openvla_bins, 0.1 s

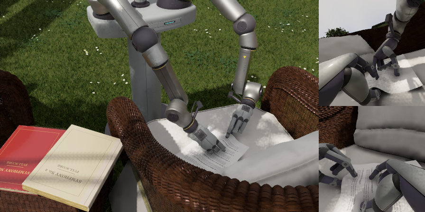R 238 165 1254, 44 41 80, 56 57 -60, 36, tips 18 11 137, 26 90 138, 6 35 97, -11 30 86. L 304 125 1271, -39 91 13, 24 -3 97, 14, tips 17 -26 137, 25 -76 138, 5 -36 99, -11 -30 88. Camera 1307, -1 -78 -62

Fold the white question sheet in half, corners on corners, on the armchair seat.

128 128 128 128 128 128 83 128 128 128 128 128 128 128 128 128 128 128 128 128 128 128 128 128 128 30 128 127 128 128 130 128 128 128 128 128 128 128
